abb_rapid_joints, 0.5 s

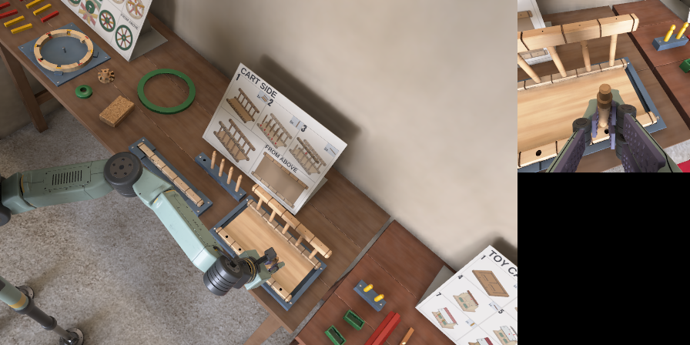R joints 39 104 92 67 122 86 -81, 568 -678 107, 65 -31 -69, -43 -90 0, 10. Torso joints 542. Base. Camera 128 -698 1213, 50 17 -85, 56 -81 17
MoveAbsJ [39.2,103.7,91.7,67.0,122.4,86.3,-81.2], vmax, fine, tool0;
g_MoveTo 9.7;
Set_torso [542.0];
Set_base [0.0,0.0,0.0];

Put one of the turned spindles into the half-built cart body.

MoveAbsJ [50.2,100.9,94.0,50.9,124.5,81.9,-77.5], vmax, fine, tool0;
g_MoveTo 0.2;
Set_base [0.0,-0.1,0.0];
